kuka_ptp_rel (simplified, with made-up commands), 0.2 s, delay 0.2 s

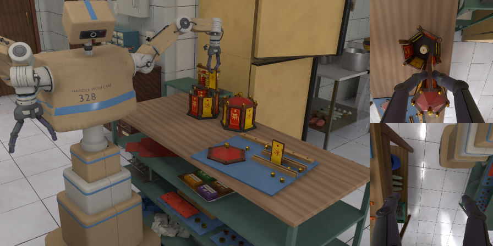R joints -8 138 21 128 -60 38 63, 290 -372 243, 0 0 -100, 0 100 0, 126, tips 0 -74 146, 0 74 147. L joints 3 128 -66 53 -59 68 -43, 58 764 265, 1 -1 -100, 2 100 -1, 2, tips 0 8 145, 0 -11 146. Torso joints 429. Base. Camera 1472 -753 790, -68 62 -38, 67 74 1

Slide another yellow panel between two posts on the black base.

L: PTP_REL {A1 6.48, A2 -4.27, A3 -0.83, A4 2.38, A5 0.12, A6 -8.28, A7 1.28}
L: GRIP(0.0)
